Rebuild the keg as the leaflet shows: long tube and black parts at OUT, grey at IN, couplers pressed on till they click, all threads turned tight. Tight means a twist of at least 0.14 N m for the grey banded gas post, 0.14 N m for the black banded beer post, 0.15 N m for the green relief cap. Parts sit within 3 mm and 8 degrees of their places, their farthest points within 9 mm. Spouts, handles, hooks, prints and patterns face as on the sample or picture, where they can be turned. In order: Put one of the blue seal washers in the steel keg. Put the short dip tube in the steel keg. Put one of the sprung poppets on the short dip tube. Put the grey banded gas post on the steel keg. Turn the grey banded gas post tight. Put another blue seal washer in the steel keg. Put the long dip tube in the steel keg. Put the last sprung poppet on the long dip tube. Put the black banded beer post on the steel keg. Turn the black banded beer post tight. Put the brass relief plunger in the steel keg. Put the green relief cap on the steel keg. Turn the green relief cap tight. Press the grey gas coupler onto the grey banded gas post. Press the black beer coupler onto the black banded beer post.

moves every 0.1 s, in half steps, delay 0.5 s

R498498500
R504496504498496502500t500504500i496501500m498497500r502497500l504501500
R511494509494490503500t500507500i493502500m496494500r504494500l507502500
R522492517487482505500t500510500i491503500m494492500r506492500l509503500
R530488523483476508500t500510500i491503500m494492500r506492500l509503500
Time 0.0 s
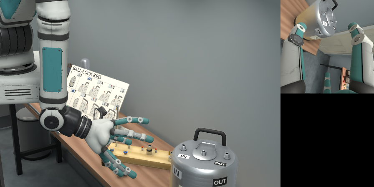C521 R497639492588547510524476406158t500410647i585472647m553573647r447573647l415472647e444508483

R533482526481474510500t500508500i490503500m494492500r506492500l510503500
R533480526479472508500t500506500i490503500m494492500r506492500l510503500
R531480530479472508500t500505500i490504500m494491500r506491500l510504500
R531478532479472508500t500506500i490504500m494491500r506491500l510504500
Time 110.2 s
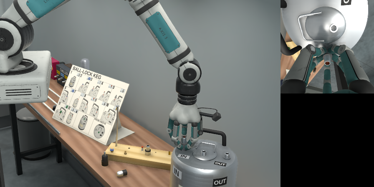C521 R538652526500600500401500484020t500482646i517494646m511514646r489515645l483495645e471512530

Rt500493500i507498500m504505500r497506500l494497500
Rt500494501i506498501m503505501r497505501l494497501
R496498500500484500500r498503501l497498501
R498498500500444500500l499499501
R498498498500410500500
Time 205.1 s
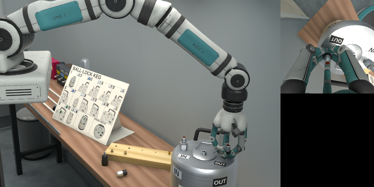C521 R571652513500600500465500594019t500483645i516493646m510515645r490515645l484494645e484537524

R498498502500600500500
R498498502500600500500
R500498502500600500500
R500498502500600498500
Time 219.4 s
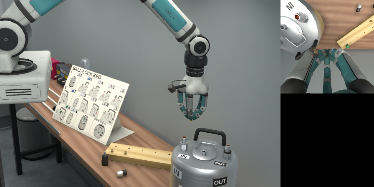C521 R548636550500600500527500596005t500490646i509497646m506508646r494509646l490497646e469509540

R512486443498474500500
R509490459500482500500i495502497r503496497
R503494474500490500500t500502499m498497498r502496498l503501499
R499496488
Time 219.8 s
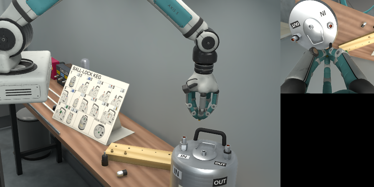C521 R552629531500600501496499600005t500490646i509497646m506508646r494509646l490497646e468509533

hold
Ri496502498r503496497l504501498
R498498500500498500500
hold
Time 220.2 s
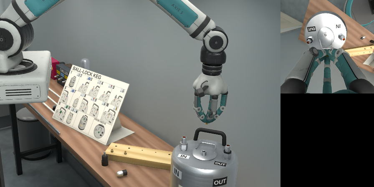C521 R555627522499600500482500598005t500490646i509497646m506508646r494509646l490497646e469510528

hold
hold
hold
R498500500
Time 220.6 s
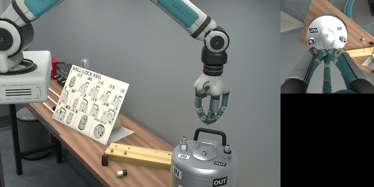C521 R555627521500600500481500598005t500490646i509497646m506508646r493508646l489496646e469510528

R498500502
hold
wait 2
R495514491
R492534483
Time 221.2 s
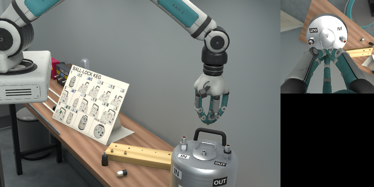C521 R555627521499600500480500598005t500490646i509497646m506508646r493508646l490496646e469510528

R489552477
R489558473
R490556479
R493546487
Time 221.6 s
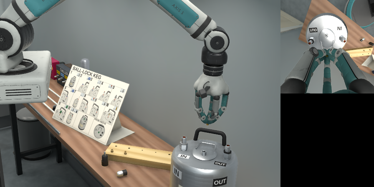C521 R555628521500600500480500598005t500490646i509497646m506508646r493508646l490496646e469510528

R495534493
R496524498
R498516500
R498512500
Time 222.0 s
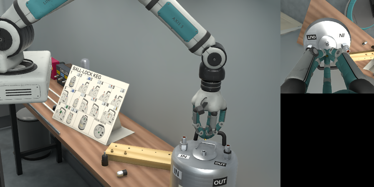C521 R553641516499600500480500598005t500490646i509497646m506508646r493508646l490496646e473515525

R498510500
R498510500
hold
hold
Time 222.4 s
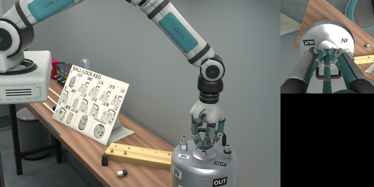C521 R553647515499600500480500598005t500490646i509497646m506508646r493508646l490496646e475519525

Ri495502497r503497498
hold
Ri496502498m499498499r502498499l503501499
Rt500501500i499501500m500499500r501499500l501500500
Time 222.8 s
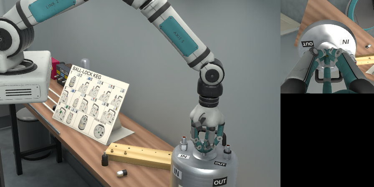C521 R553650515499600500480500598005t500490646i509497646m506508646r493508646l490496646e476520525

R498498500500498498500t500499500i501500500m500501500r500500499l499500500
hold
Rt500499499i501500499m500501499r499501499
Rt500499500i501499500m501501500r499501500l499499500
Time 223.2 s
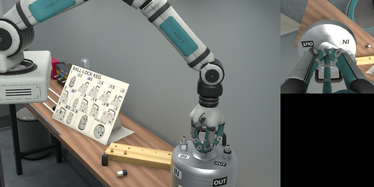C521 R553649515499600500480500598005t500490646i509497646m506508646r493509646l489496646e476520525

Rt500497500i503499500m502503500r498502500l497499500
Rt500495500i506498500m503504500r497504500l495498500
Rm503504500l496499500
hold
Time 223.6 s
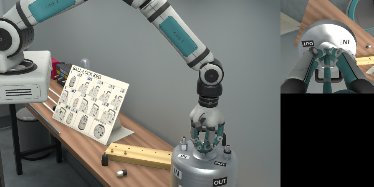C521 R553649515500600500479500598008t500488646i511497647m507509646r493510646l488496647e476520525

Rt500498501
R498494500l499500500
R498476500
R495458506t500498500i502499500m501502500r499502501l498499500
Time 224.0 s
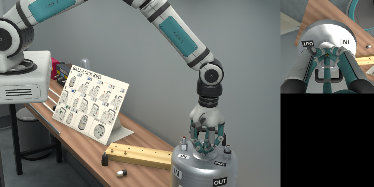C521 R553649515500600500479500598016t500484646i515495646m509513646r490513646l484495647e476520525

R485454526499502490500t500495500i505498500m503505500r497505501l495498500
R476456552498502480500t500492500i508497500m505507500r495507500l492497500
R468468571499502472500l493498500
R465484577500502466500
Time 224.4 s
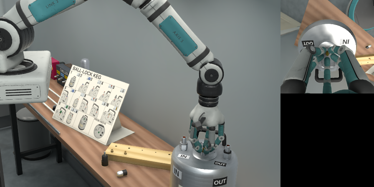C521 R553647515500600500479500598020t500482647i517495646m510514646r489514646l483495647e475518525

R467494579504500464500
R467496579506500464500i501500500
R469500577508500465500
R473508578510500467500
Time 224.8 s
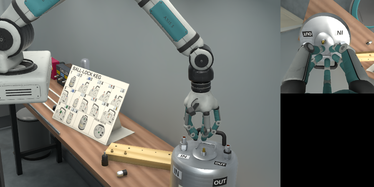C521 R549639525514599499481504598034t500475647i523492646m514520646r486520646l477492646e466506530

R477518584513500471500
R482528593515500475500
R487538595516498486500
R494548588513498495500
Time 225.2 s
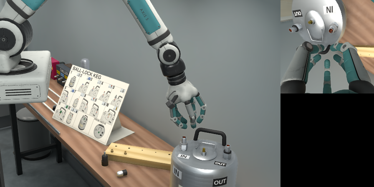C521 R542638545543590503482505598037t500474647i525492646m515522646r484521646l475492647e457498538

R501556583509498507500
R506562575506498519500
R511562568501498526500
R513560564496500532500
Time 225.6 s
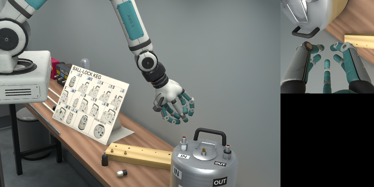C521 R539644563556582511483498598037t500474647i525492646m515522646r484521646l475492647e460501547

R511558560492500535500
R510558557490500535500
R511556560490500533500
R512554558490502531500
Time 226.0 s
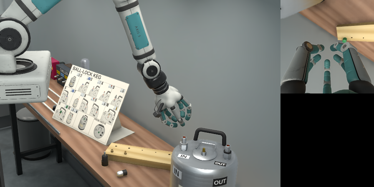C521 R540658581545588515482492598037t500474647i525492646m515522646r484521646l475492647e468512557

R509548549491502529500
R508540539491500523500
R507528527494500515500
R502516516497500510500
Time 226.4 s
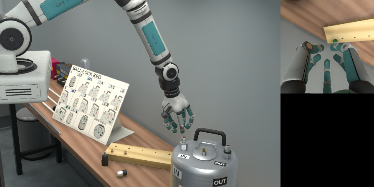C521 R543672594520598508485495599037t500474647i525492646m515522646r484521646l475492647e475528566

R499504506
R500500500500500500500
hold
R498498498500500500500
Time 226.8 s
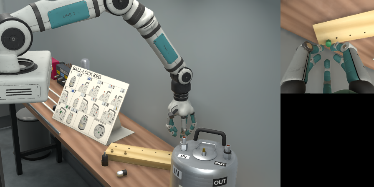C521 R544682604502600501486499599037t500474647i525492646m515522646r484521646l475492647e479546572

hold
R498500498
R498516498
R498536498
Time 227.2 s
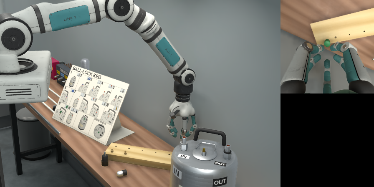C521 R545683605500600500486500599037t500474647i525492646m515522646r484521646l475492647e479548573

R500556498
R500566498
R498560498
R496546498
R498532498
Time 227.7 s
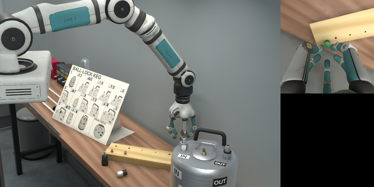C521 R545687605500600500486500599037t500474647i525492646m515522646r484521646l475492647e480552573

R498520498
R498508498
hold
hold
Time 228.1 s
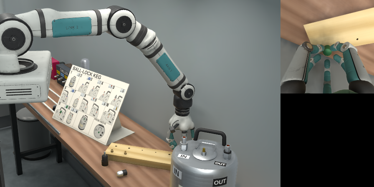C521 R545700605500600500486500599037t500474647i525492646m515522646r484521646l475492647e481564573

hold
hold
hold
R500496498
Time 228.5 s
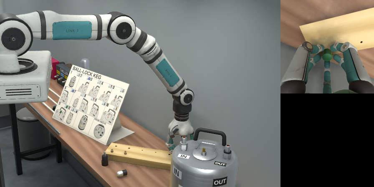C521 R545703605500600500486500599037t500474647i525492646m515522646r484521646l475492647e481567573

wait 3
Rt500504500i497501500m498497500r502498500l503501500
Rt500505500i496502500m497496500r503497500l505502500
Rt500505500i496502500r503497500
Rt500505500i495502500m497496500r502496500l505502500
Rt500504500i495501500m497496500r502496500l504501500
Rt500501500i498500500m499499500r501498500l501500500
Rt500506496i492502495m495493495r505494496l508503495
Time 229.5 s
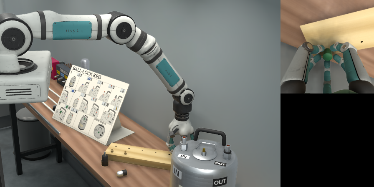C521 R545703605500600500486500599032t500477647i523492647m514520647r486520646l477492647e481567573

Rt500511494i486505492m491487491r509488492l515505491
Rt500512494i486505492m491486491r509488492l516505491
Rt500513493i484505490m489484489r511486490l518505489
Rt500514492i483506489m488483488r512484488l519505488
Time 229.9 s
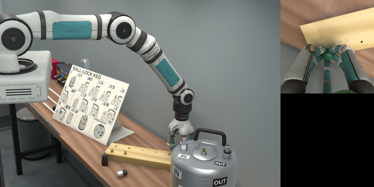C521 R545703605500600500486500599025t500480647i519494647m512517647r488517647l481494647e481567573

Rm488484488r511485489l519505489
Rm487484488
R498488498i483506489r511484489l519505488
R498472498
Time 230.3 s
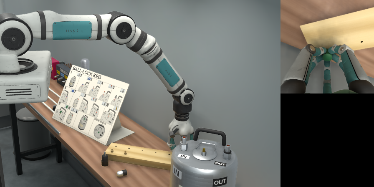C521 R545703605500600500486500599021t500482646i517495645m511515646r489515645l482495645e481567573

R497452494500494500500r512485489
R496430485500484500500
R493418469500478500500
R489418451500476500500t500515492i482506489m487483487r513483488l521505488
